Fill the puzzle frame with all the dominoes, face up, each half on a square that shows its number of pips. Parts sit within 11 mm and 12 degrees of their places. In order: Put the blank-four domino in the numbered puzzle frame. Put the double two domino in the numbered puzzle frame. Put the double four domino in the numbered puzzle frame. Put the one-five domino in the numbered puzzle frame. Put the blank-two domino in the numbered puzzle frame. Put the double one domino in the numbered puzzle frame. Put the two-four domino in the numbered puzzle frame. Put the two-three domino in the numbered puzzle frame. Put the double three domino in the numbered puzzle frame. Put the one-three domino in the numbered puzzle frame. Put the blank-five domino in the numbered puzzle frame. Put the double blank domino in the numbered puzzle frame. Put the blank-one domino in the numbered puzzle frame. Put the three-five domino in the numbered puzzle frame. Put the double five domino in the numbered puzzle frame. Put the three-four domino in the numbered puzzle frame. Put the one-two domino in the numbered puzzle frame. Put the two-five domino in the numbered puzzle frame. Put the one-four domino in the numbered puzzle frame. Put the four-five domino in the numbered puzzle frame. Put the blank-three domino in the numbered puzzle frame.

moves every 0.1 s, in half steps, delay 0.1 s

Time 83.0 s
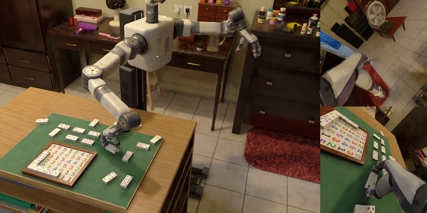C534 R446738521498600501419498559056t516511625i524581625m507581626r490541557l479541552e422674570 L625677658500600500420500560096t515512623i521394624m504394625r487393622l472396602e612672744

R477464494500482500500
R452468488500462500500
R412480479500430500500r499501499e431476541
R381488472500408500500
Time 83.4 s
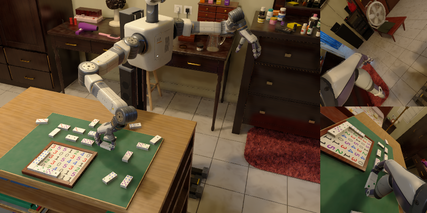C534 R438732519498600501409498540056t516511625i523581626m507581626r490542556l478542551e417670572 L626678658500600500420500561096t515512623i521394624m504394625r487393622l472396602e612671745

R369494469499398503500
R369496469498396501500
R369498469498396501500e403484606
R374500471498400501500e410526611
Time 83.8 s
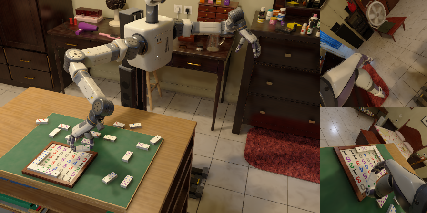C534 R411731513497600500405497470056t516511625i523581626m507581626r490542556l478542551e399661587 L625677658500600500420500560096t515512623i521394624m504394625r487393622l472396602e612672744

R378510469497398499500e426532603
R380514474497408499500e450514580
R401510475497422499500e474502546
R423512480497438499500e486510527
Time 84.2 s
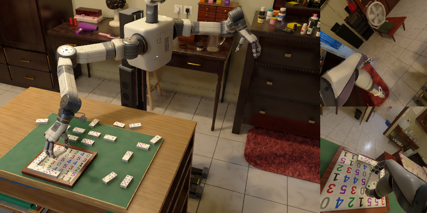C534 R388733507499600498443498418056t516511625i523581626m507581626r490542556l478542551e385664606 L625677658500600500420500561096t515512623i521394624m504394625r487393622l472396602e612672744

R448512485496458500500
R469512491496478500500
R487512495497490499500
R496512497
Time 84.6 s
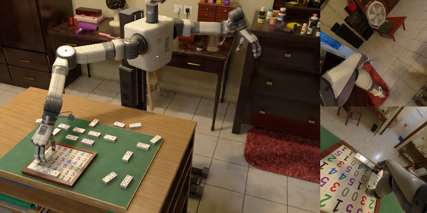C534 R378735505499600497467496406056t516511625i523581626m507581626r490542556l478542551e383666609 L625677658500600500420500560096t515512623i521394624m504394625r487393622l472396602e612672744

R497520499
R496524502
R496518502
R498510501
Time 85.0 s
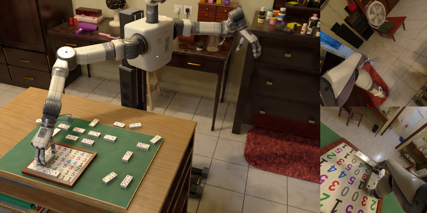C534 R377739505500600496467496406056t516511625i523581626m507581626r490542556l478542551e383667609 L625677658500600500420500560096t515512623i521394624m504394625r487393622l472396602e612672744

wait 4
Rt499511499r500501500
Rt500505500i500498500m500497500
R500500500t500499500i500501500m500501500r500499500
R498498501496500502500t500497500i500503500m500503500r500499500
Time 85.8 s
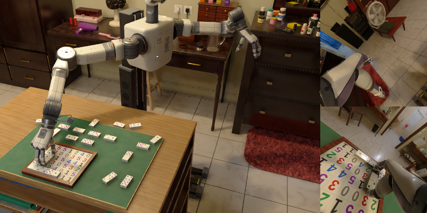C534 R377740505500600496467496406056t515510624i523581626m507581626r490543556l478542551e383667608 L625677658500600500420500560096t515512623i521394624m504394625r487393622l472396602e612672744

R498494501485500505500t500496500i500505500m500505500
R498490501477500507500t500495500i500506500m500507500r500499502l500499502
R496492488483500506500t500497500i500504500m500505500r500499506l500499503
R491496473t500499500l501497504
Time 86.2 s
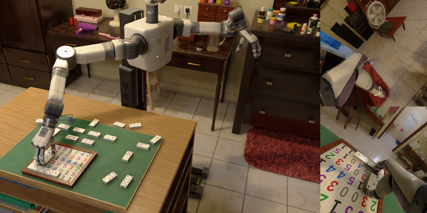C534 R377739505497599487467487406066t515506625i524587626m507587626r490542557l478541552e382667612 L625677658500600500420500560096t515512623i521394624m504394625r487393622l472396602e612672744

R492500466m500500499l501499505
R492498475r500500502
R496488488r500500502l500501503
R499476503r500500502l500500502
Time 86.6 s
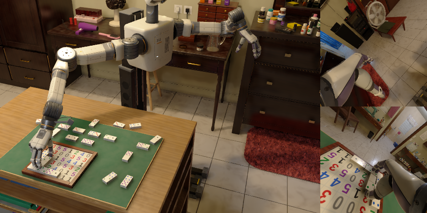C534 R375738499496599485468484407069t515505624i524588626m507588625r490541562l479539557e384668608 L625678658500600500420500560096t515512623i521394624m504394625r487393622l472396602e612672744

R506470517502500499500r500500502
R511470532504500498500r500500502
R524478562509500496500
R536486591512500496500
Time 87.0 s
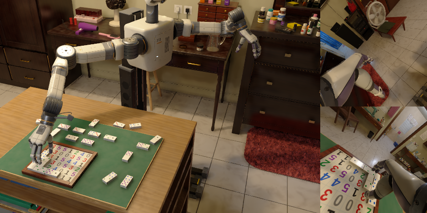C534 R376733502496599486467485407069t515505625i524588626m507589625r490541565l478539559e382665611 L625677658500600500420500560096t515512623i521394624m504394625r487393622l472396602e612672744

R542492608512500496500
R543496610512500496500e478482582
R544502612510500497500
R544510608508500498500
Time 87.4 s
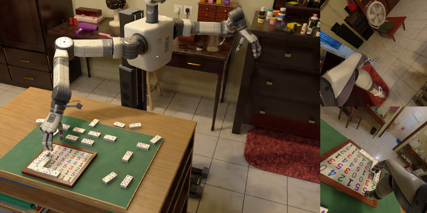C534 R384731523498600493467493406069t515505625i524588626m507589625r490541566l478539559e377660627 L625677658500600500420500560096t515512623i521394624m504394625r487393622l472396602e612672744

R538526595
R530540574504500498500
R519540548
R513530527e499504512
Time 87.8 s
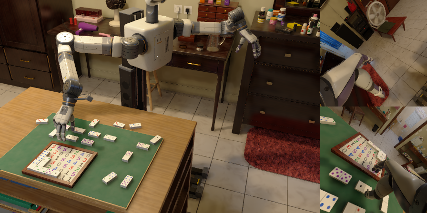C534 R392735542498600496467496406069t515505625i524588626m507589625r490541566l478539559e375660641 L625677658500600500420500560096t515512623i521394624m504394625r487393622l472396602e612672744

R506514513
hold
R500500500
hold
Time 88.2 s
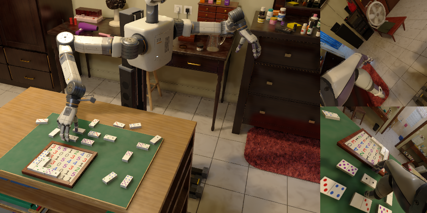C534 R394739546499600497467497406069t515505625i524588626m507589625r490541566l478539559e375660643 L625677658500600500420500560096t515512623i521394624m504394625r487393622l472396602e612672744

hold
hold
Rt500505500i500496500m500495501e501494497
R499504498e502486490
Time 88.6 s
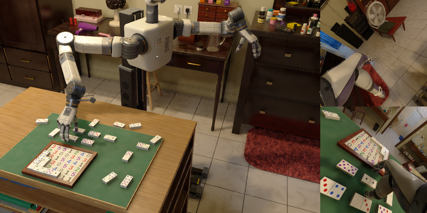C534 R394739546499600497467497406069t515505625i524588626m507589625r490541566l478539559e375660643 L625677658500600500420500560096t515512623i521394624m504394625r487393622l472396602e612672744

R499514498i500496500m500495500e502486486
R499522498t500504500i500496500m500495500e502494486
R500520500t499504500i500496500m500495500e501496488
R500512500t499504500i500495500m500495500e502492490
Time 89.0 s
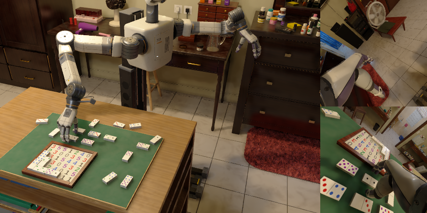C534 R394741545499600497467497406058t516510625i523583626m507582625r490541566l478539559e375658640 L625677658500600500420500560096t515512623i521394624m504394625r487393622l472396602e612672744

Rt500504500i500495500m500494500e501490493
Rt500504500i500495500m500494500
Rt500504500i500495500m500494500
Rt500504500i500494500m500494500
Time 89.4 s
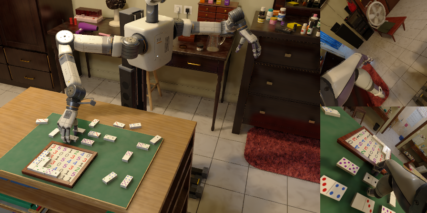C534 R394743545499600497467497406046t515515625i523577626m507575626r490541566l478539559e375657639 L625677658500600500420500561096t515512623i521394624m504394625r487393622l472396602e612671745

Rt500504500i500494500m500494500
Rt500504500i500494500m500494500
Rt500505500i500494500m500494500
Rt500505500i500494500m500494500
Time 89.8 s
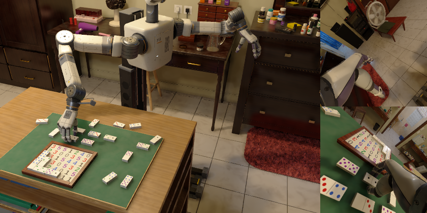C534 R394743545499600497467497406034t515520625i523570626m507567626r490541566l478539559e375657639 L625677658500600500420500561096t515512623i521394624m504394625r487393622l472396602e612671745

Rt500505500i500494500m500494500
Rt500501500i500494500m500499500
Rt500503500i500498500m500497499
R500496500t500508499i500497499m499496498
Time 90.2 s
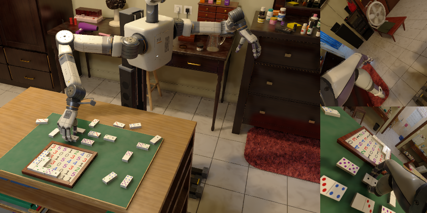C534 R394743545499600497467497406026t515522625i524564626m507563626r490541566l478539559e375657639 L625677658500600500420500560096t515512623i521394624m504394625r487393622l472396602e612671745

R500478500t501513497i499496498m499494497r500500497l501500498e504470500
R500458500t501515497i499494498m499493497e507458501
R503466501r500500497l501500497e506464504
Rt501513497r500500497e503486501
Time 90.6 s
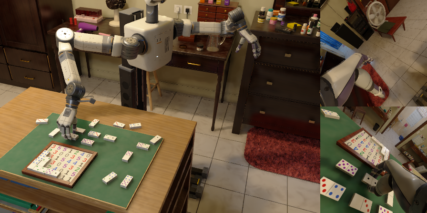C534 R394738545499600497467497406025t515524625i524563626m506563626r490541564l479539558e376652639 L625677658500600500420500560096t515512623i521394624m504394625r487393622l472396602e612672744

R500500500l501500498
Rr500500497l500500498
hold
Rr500501497l500500498
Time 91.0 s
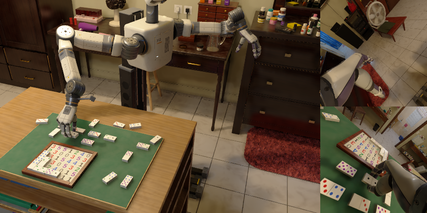C534 R394737545499600497467497406025t515524625i524563626m506563626r490540561l479539555e377650639 L625677658500600500420500560096t515512623i521394624m504394625r487393622l472396602e612672744

R503488492
R504472476498500501500r500501498l500501498
R507466445495500503500
R511476410493500504500
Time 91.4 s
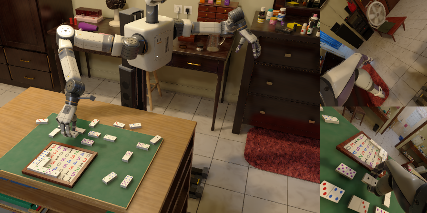C534 R394734543499600496467496406025t515524625i524563626m506563626r490541558l479540553e377649638 L625677658500600500420500560096t515512623i521394624m504394625r487393622l472396602e612672744

R518488382490498503500t500513497r500501499l500501499
R521494371491498504500
R521496371491498504500
R519498372493500504500
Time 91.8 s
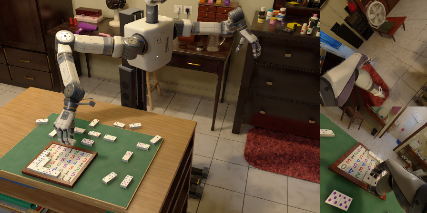C534 R397731522497600491468490406025t515524625i524563626m506563626r490542557l478541551e380652621 L625677658500600500420500560096t515512623i521394624m504394625r487393622l472396602e612672744

R518502373495500503500
R519504372495498503500
R517508385
R513510404496500502500
